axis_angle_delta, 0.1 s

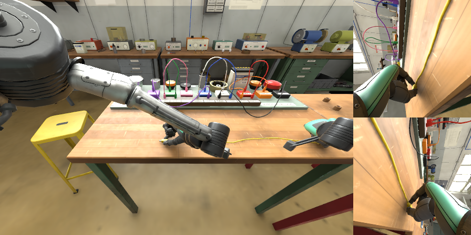R 470 -540 873, -8 -71 -70, 98 -16 6, 1, tips 14 34 124, 16 56 126, 6 44 71, -10 40 63, -21 39 57. L 478 39 872, 5 71 -71, -100 1 -6, 0, tips 13 -37 124, 16 -58 126, 7 -44 72, -10 -40 64, -21 -39 57. Base. Head 0 27. Camera 188 0 1223, 77 0 -64, 0 -100 0

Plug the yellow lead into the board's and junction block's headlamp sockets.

right position: 0.0 0.0 0.5; rotation: 0.96 0.26 0.06 0.1; gripper: 0.0; thumb: 0.3 1.1 -0.3; index: 0.2 -1.0 -0.4; middle: 0.0 0.0 -0.2; ring: 0.0 0.0 -0.2; little: 0.1 0.1 -0.3
left position: 0.0 0.0 0.5; rotation: -0.32 0.94 -0.07 0.2; thumb: 0.3 -1.1 -0.3; index: 0.2 1.2 -0.4; middle: 0.0 0.0 -0.3; ring: 0.0 0.0 -0.3; little: 0.1 -0.1 -0.2
base: 0.0 0.0 0.0
